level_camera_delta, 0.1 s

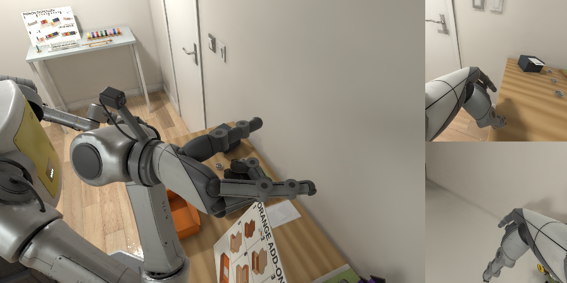R 64 217 230, 95 -12 30, 30 1 -95, 74, tips 9 -10 133, 16 112 134, 6 47 81, -11 43 71. L -383 836 1017, 54 73 -41, -61 0 -79, 41, tips 12 -12 134, 16 -90 136, 6 -48 80, -11 -43 71. Base. Camera 908, -3 66 75, 100 4 0

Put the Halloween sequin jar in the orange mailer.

R500500500500500500501t500500500i500500500m501500501r500500500 L512500492500501500501t500500500i500500500m500500500r500500500
